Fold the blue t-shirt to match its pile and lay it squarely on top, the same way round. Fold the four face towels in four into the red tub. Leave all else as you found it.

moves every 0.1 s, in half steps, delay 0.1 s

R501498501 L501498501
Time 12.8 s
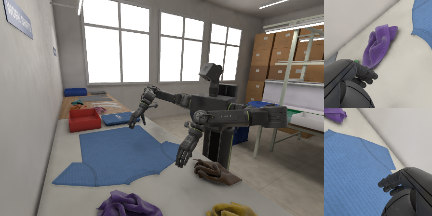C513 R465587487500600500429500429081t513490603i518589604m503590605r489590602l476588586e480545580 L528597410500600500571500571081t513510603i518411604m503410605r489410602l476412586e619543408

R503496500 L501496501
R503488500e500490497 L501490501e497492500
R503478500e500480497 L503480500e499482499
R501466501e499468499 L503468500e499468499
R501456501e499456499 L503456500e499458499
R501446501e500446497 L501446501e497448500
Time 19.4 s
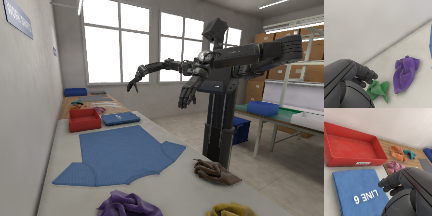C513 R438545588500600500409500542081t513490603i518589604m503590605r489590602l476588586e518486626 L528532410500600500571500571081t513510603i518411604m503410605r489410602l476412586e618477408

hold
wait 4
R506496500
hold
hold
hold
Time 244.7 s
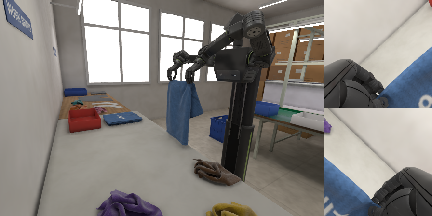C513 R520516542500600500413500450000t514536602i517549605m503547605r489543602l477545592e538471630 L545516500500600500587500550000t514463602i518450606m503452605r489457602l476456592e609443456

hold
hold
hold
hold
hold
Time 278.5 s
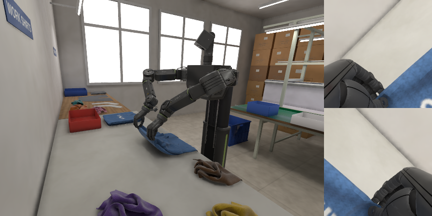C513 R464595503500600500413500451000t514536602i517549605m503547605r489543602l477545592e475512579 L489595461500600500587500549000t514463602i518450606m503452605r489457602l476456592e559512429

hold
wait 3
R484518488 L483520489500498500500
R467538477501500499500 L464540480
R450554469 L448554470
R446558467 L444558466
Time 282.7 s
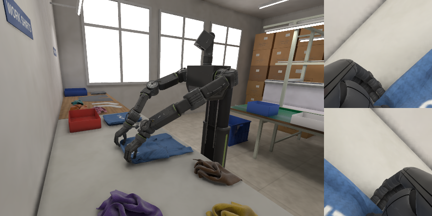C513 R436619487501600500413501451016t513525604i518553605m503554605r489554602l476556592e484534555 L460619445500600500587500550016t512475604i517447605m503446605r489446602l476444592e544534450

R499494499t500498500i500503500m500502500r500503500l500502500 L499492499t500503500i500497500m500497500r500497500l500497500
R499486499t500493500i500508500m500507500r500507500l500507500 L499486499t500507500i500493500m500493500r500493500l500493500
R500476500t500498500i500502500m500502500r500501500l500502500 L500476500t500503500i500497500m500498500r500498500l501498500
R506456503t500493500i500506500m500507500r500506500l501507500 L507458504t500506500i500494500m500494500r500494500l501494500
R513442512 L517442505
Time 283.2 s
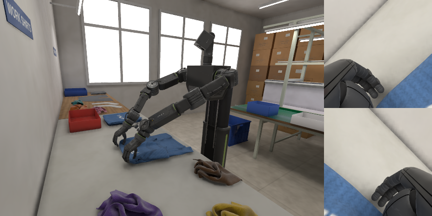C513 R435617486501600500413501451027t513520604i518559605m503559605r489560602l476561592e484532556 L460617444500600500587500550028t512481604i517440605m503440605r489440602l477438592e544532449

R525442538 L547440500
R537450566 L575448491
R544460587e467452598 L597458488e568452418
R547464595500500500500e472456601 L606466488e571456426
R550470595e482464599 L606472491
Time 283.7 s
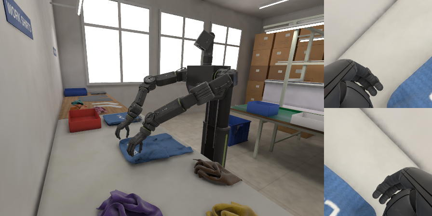C513 R441607496500600500413500451036t512515604i518563605m503564605r489564602l477566592e476522572 L471607443500600500587501550035t512484604i517437605m503436605r489436602l477435592e555522434

R551476594e489474595 L605476495
R551482591e496480593 L600482499
R553488589e502488588 L599488504
R553492587501496499500e506488586 L595494508501504499500
R554496585501490499500e510492582 L594496512501510499500
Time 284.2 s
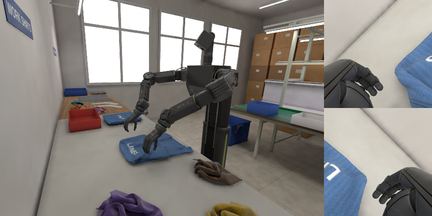C513 R452603516500600500413500450036t512515604i518563605m503564605r489564602l477566592e476518592 L493603442499600500587501549035t512484604i517437605m503436605r489436602l477435592e570517423

R554498582501486499500e513490579 L592498516501514499500
R554500579501484499500 L591500518501516499500
R557500577500484500500 L588500521499516499500
R558500575500486500500 L585500524500516500500
R558500572500486500500e534510586 L584500528500516500500e570514484
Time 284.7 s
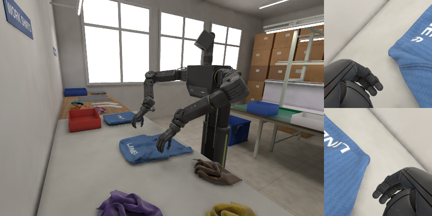C513 R462602532499600500419500442036t512515604i518563605m503564605r489564602l477566592e479517609 L511603446500600500592500540035t512484604i517437605m503436605r489436602l477435592e584517418

R555500570501486499500 L578500528501514499500e569518489
R539500549 L557500521e548514493
hold
R509500508499498499500 L511500505500502500500
L503500500
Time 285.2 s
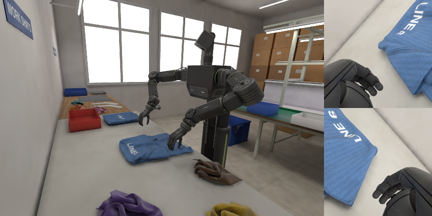C513 R470602541500600501422500437036t512515604i518563605m503564605r489564602l477566592e484518619 L521603450500600500594500534035t512484604i517437605m503436605r489436602l477435592e593519416

hold
R501498501500500500500
R501498496500498500500 L493498510500508500500
R495500485500492500500 L478500526500522500500
R491504472500488500500 L464502540500536500500
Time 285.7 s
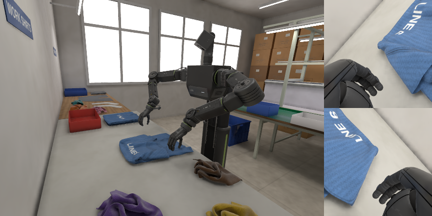C513 R470603540500600500423500436036t512515604i518563605m503564605r489564602l477566592e484518619 L520603451500600500595500530035t512484604i517437605m503436605r489436602l477435592e592519416

R488508466500486500500 L457504548500546500500
R489510465500484500500t500501500m500499500l500499500 L457504548500548500500
R492510468500484500500 L459504546500548500500e445484511
R494510472500484500500 L461506543500548500500e447486512
R492512473500484500500 L466508542500548500500e451492514
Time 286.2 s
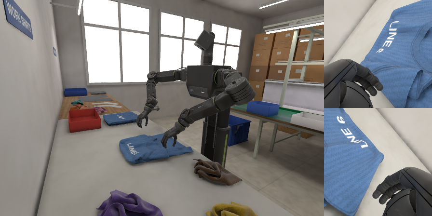C513 R467604534501600500430501429035t513516604i518563605m503563605r489564602l477565592e481518613 L512604459501600500600500501035t512484604i517437605m503436605r489436602l477435592e582517418

R492516476499486501500r500499500 L467508537501548501500i500501500m500501500r500501500l500501500
R492518476499486501500 L470510535501548501500
R495520479500486500500 L472512532501548501500
R497520480500484500500 L475512529500548500500
R497520486500484500500i500499500 L479514524500548500500t500498500
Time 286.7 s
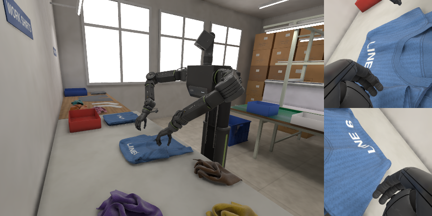C513 R465609529500600500439501421035t513516604i518563605m503563605r489563602l477565592e479519607 L505607467500600500593500464035t512485604i517438605m503437605r489437602l477435592e571514422

R498520487500484500500 L483514520500548500500t501493499i500503500m500501500
R500520492500484500500 L488514516500548500500t500498500i500501500
R500522494500484500500 L489514512501548501500t500501500i500500501
R501524496499488501500 L495516509500540500500i500498500
R501526499e501516493 L499520504500526500500e464500526
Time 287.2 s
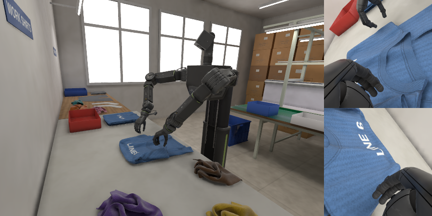C513 R465613527501600500447501415034t513516604i518562605m503563605r489563602l477565592e478521604 L502609471500600500578500438032t513482604i517438605m503438605r489437602l477435592e557507430

R503530500e500520486 L502524504e483518514
R503532500e501522487 L503530503m500499500
R503536500e501526484 L501534501
R500536500e504530487 L501538501
R501532501 L501534501
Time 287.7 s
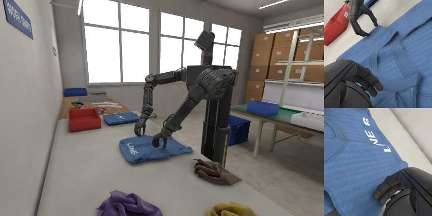C513 R465619526500600500449500414034t513516604i518562605m503563605r489563602l477565592e479525602 L502615471500600500573500431034t512483604i517437605m503437605r489437602l477435592e555512432

hold
Rt500501500r500495500l500496500 Lr500504500l500504500
R503506500t501508499i499496500m500499500r500494500l500494500 L504502498t501495500i500502500m500501500r500505500l500505500
Rt501515497i499493499m500497500 L506500497t501488498i500506499m500503499
Rt502518495i499490498m500496499 L506500497t502482496i500509499m500505499
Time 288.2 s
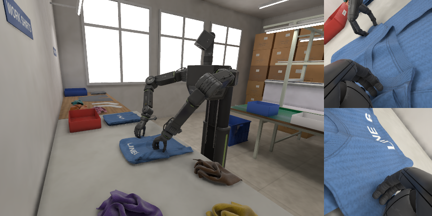C513 R465622526500600499449499414030t513519604i518561605m503561604r489558602l477561592e479528602 L502619471500600500573500431032t513482604i517438605m503438605r489441602l477439592e555515432

R501506501t501515496i500490498m500495499r500497500l500497500 L506500497t501484496i500508499m500505499r500502500l500502500
R501504501m500496500r500497500l500496500 L506498497t501489497i500506499m500505500r500503500l500503500
Ri500494499m500497500r500496500 L506498497t500493498i500505499m500505500r500505500l500505500
Rt500504499i500495499m500497500l500497500 L506498497i500505499m500504500
Rt500505499i500494499m500497500r500497500l500497500 L506500497t500496499i500505499m500504499r500504500l500504500
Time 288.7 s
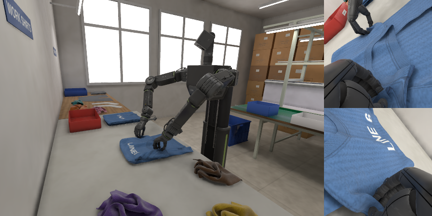C513 R464622526500600500449500414007t514534601i517552604m503555603r489554602l477555592e479528601 L503619470500600500573500431004t514464600i517449603m503446604r489446602l477444592e556515431

R501502501 L506500497t500496499r500503500l500503500
Rm500497500r500497500l500498500 L506500497t501495499i500504499m500503500r500503500l500503500
R503504500t500506498i500494499l500497500 Li500505499r500503500
R503504500m500497500r500497500 L504498498t501495499m500503500l500502500
L503498497t500494498i500506498r500502500l500502500
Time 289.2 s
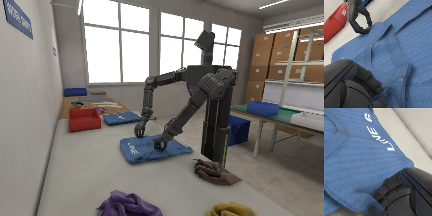C513 R464622526500600500449500414004t514535601i518550604m503552603r489550602l477551592e479528601 L503619470500600500573500431002t514463601i518449604m503449604r489450602l477448592e557515431

Rt500507497i500494498m501497500l500499500 Li500507498m500503499r500502500l500502500
Rr501498500l500499500 Lt500493497l500502500
R501504501t500508497i500494498 L503500500
Rm500497500 L503500500i499507498m500503499r500501500
Rl500499500 Ll500501500
Ri499493498
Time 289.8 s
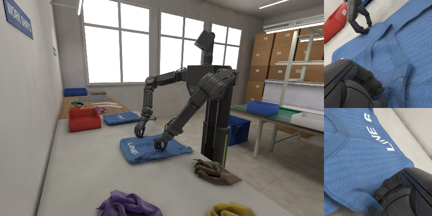C513 R464622525500600500449500414003t514535601i517549604m503550604r490548602l477549592e479528601 L504619469500600500573500431001t514463601i517450604m503450604r489453602l477451592e557515431

Rr500498499 Lt501492497m501503499r500501500
Rt500509497m500497499l500499500
Li500508498l500501500
Lm500504499
Ri500493498 Lr500501500
Lt501491496l500501500
Li499508497m500504499r500502500
Rr500498500l500499500 Lt501490496
Rm500496499
Rt500510496
Lt501490496i500509497
L500500500
Ll500501500
Ri500492497
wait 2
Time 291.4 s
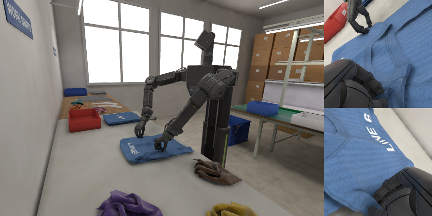C513 R464622525500600500449500414002t514535602i518549604m503550604r490547602l477547592e479527601 L503619469500600500573500431000t514464602i518450605m504451605r489455602l477454592e557515431

R497490500i499492498 L498488493500492500500
R493474496501502499500 L495474485500486500500
R487460493 L494462477500480500500
R484452490500504500500t500511496r500498500l500499500 L492458473500478500500
R483450492501504501500i500492497m501496499 L492458473500478500500m500504498
R481450490501504501500 L489458471500478500500
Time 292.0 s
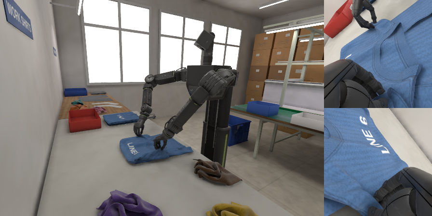C513 R461615524500600500447500415001t514535602i517549605m503549604r490545603l477547592e478522601 L502612465500600500581500441000t514464602i518451605m503451605r489455602l477454592e560510428

R480452489500504500500 L488460469500478500500t501489496
R479454488500504500500i500491497l500499500e494472494 L488460466500478500500
R476456488500504500500e496472496 L486458462500478500500
R474456486500504500500i499491497e497480497 L485458458499478501500r500501500
R471454486500504500500e497480494 L484458456499480501500e508470497
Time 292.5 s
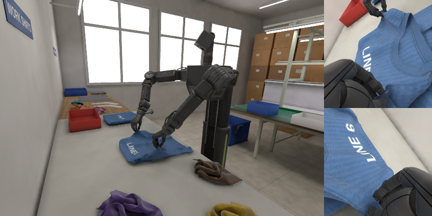C513 R457607522500600500445500416001t515535602i518549605m504549605r490545603l476546592e477516600 L499605459500600500588500453000t514463602i518450605m503451605r489455602l477454592e562503427

R471456486500504500500t500512495r500499500e497478492 L482460455500480500500e513474495
R470456485500504500500e497480492 L482460455500480500500i499510497e513476495
R470456485e497482492 L479460455500480500500e511476497
R470456485500504500500 L479460455500478500500m500505498l500501500e506478500
R469456484m500496498 L478460457500478500500t501488495e504478501
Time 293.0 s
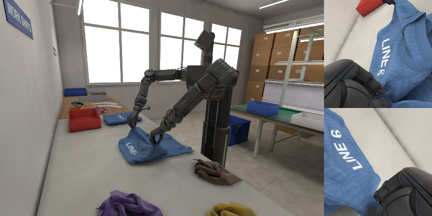C513 R451598519500600500443501418001t514535603i517549605m504549605r489545603l476546592e476512599 L495597449500600500594500466000t513464603i517451605m503451605r489456602l477454592e565498426

R469458484499504501500 L476460458499480501500e507486498
R469458484497504503500 L475460460500482503500e517498491
R469458484496506504500 L474462461500484506500e521510487
R469458484496506504500 L474462461500484506500e522518485
R467460482496506504500e498492487 L472462460500484506500r500501500e518522487
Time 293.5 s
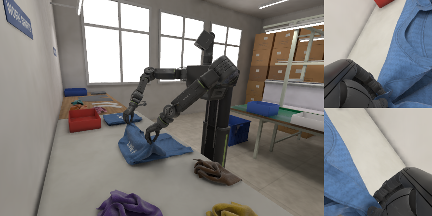C513 R443589515499600499440498420001t514535603i517549605m504549605r489545603l476546592e476507597 L489588440498600500598502480000t513464603i517451605m503451605r489456602l477455592e569497424

R464460482496506504500e498500490 L471462461500484506500e517524488
R464460482e498500487 L469462460500484506500e515524490
R464462482496504504500e497496483 L468464461500486506500e510526493
R463462481496506504500 L467464460500486506500e504524496
R461460480496506504500 L465464461500484506500i500510496e499524499
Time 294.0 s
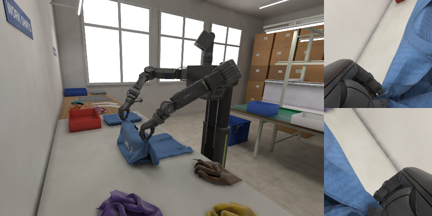C513 R436582512497600496438495422001t514535602i517549605m504549605r489545603l476546592e475505594 L482582432495600500599505489000t513464603i517451605m503451605r489457602l476455592e572502422

R461460480496506504500 L464464460500484506500
R463464481496504504500 L465466464500484506500
R474474486 L475474474
hold
R497494500
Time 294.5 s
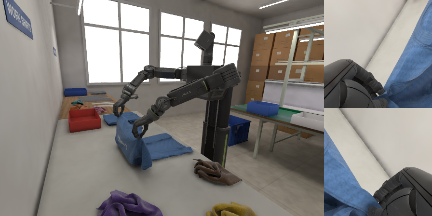C513 R428576507494600494436492424001t514535602i517549605m504549605r489545603l476546592e475504591 L475576425492600500600508499000t513464603i518451605m503451605r489457602l477455592e571503422

hold
hold
hold
hold
hold
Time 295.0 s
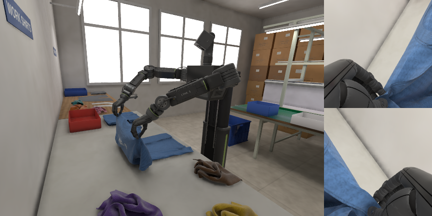C513 R428575507494600494436491424001t514535602i517549605m504549605r489545603l476546592e475504591 L475575424492600500600508499000t513464603i518451605m503451605r489457602l477455592e571503422

hold
hold
hold
hold
hold
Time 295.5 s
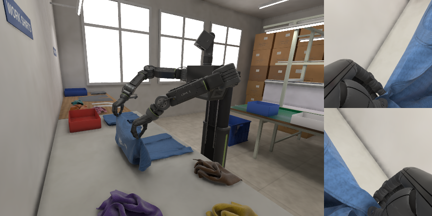C513 R428575507494600494436491424001t514535602i517549605m504549605r489545603l476546592e475504591 L475575425492600500600508499000t513464603i518451605m503451605r489457602l477455592e571503422

hold
hold
hold
hold
hold
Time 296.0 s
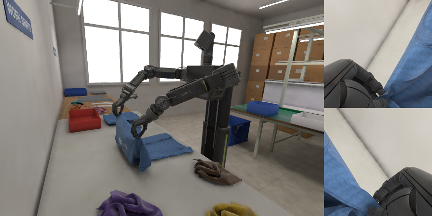C513 R428575507494600494436491424001t514535602i517549605m504549605r489545603l476546592e475504591 L475575424492600500600508499000t513464603i518451605m503451605r489457602l477455592e571503422

hold
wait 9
R506498503 L506498503 B501500500
R507498504 L507498504 B503500500
R510498507 L509498505 B504500500
R510498507 L511500505 B505500500
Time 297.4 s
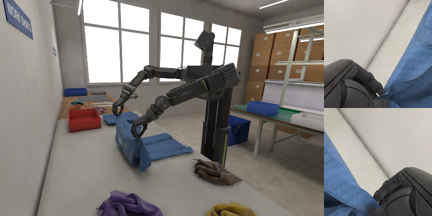C513 R428575507494600494436491424001t514535602i517549605m504549605r489545603l476546592e474504591 L475575424492600500600508499000t513464603i518451605m503451605r489457602l477455592e570503422

R514498508 L514500508 B506500500
R519498510 L519498510 B507500500
R521498509 L520498511 B508500500
R523498511 L524498512 B510500499
R524498512 L527498512 B511499499
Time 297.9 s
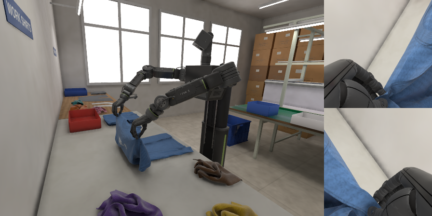C513 R428575507494600494436491424001t514535602i517549605m504549605r489545603l476546592e471504592 L474575424492600500600508499000t513464603i518451605m503451605r489457602l477455592e569502419

R526500514 L529498514 B512499500
R529500516 L530498515 B512500500
R531498516 L531498516e517490494 B513500500
R534498516 L534498516e520490494 B514500499
R536498518 L536498518e524494492 B515499500
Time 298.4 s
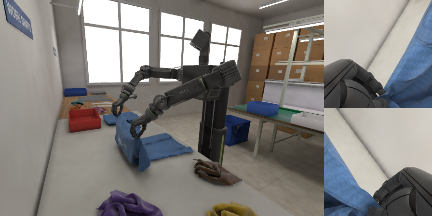C513 R427575507494600494435491424001t514535602i517549605m504549605r489545603l476546592e466504594 L474575424491600500600509499000t513464603i518451605m503451605r489457602l477455592e568500414

R534502519 L536500520e524496492 B516500500
R537500519 L536500520 B516500500
R539500520 L539500520 B517500499
R540498519 L541500520 B517499499
R540498522 L543498522500498500500 B517499499
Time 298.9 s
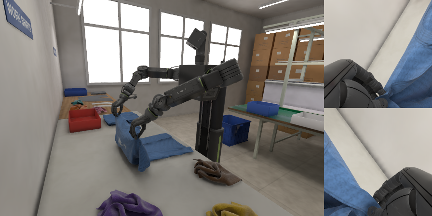C513 R427575507494600494435491424001t514535602i517549605m504549605r489545603l476546592e460505596 L473575424491600500600509499000t513464603i518451605m503451605r489457602l477455592e566500408

R539498520e508498524 L543498522 B517499500
R540498522e508496524 L543498522 B518500500
R541498520 L541498520 B518500500
R541500520 L540500519 B518500499
R541500520 L541500520 B518499499
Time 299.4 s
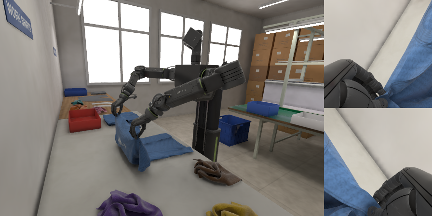C513 R427575507494600494435491424001t514535602i517549605m504549605r489545603l476546592e454505597 L473575424491600500600509500000t513464603i518451605m503451605r489457602l477455592e565502402

R540498522 L540498522 B518499499
R540498522 L540498522 B517499500
R539498520 L540498522 B517500500
R540498519 L540500519 B516500500
R539498518 L539500518 B516500499
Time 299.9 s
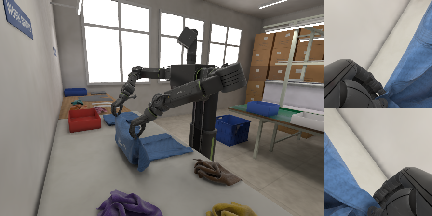C513 R426575507494600494435491425001t514535602i517549605m504549605r489545603l476546592e448506598 L473575424492600500600508500000t513464603i518451605m503451605r489457602l477455592e564504397

R536500518 L537500516 B515499499
R533500518 L536498518 B515500500
R532500519 L533498518 B514500500
R531498516 L531498516 B513500500
R530498515 L530500515 B512499500
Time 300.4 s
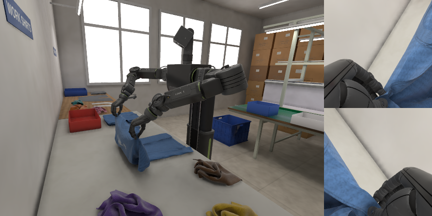C513 R426575506494600494435491425001t514535602i517549605m504549605r489545603l476546592e444508598 L473575423492600500600508500000t513464603i518451605m503451605r489457602l477455592e563505393

R527498515e503498511 L529498514 B511499500
R524498512e506494506 L526498514 B510500499
R521500512 L521498512e514496500 B509500499
R521500509 L521500509 B508500500
R519500510 L519500510 B507500500
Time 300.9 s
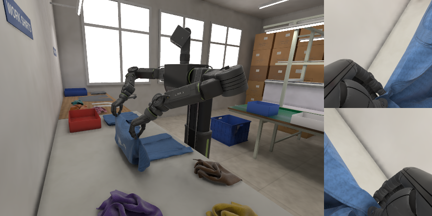C513 R427575507494600494435491425001t514535602i517549605m504549605r489545603l476546592e440507598 L473575424492600500600508499000t513464603i518451605m503451605r489457602l477455592e562506391

R514498508 L516498510 B506500500
R513498507 L513498507 B504500500
R509498505 L510498504 B503500500
hold
R506498503
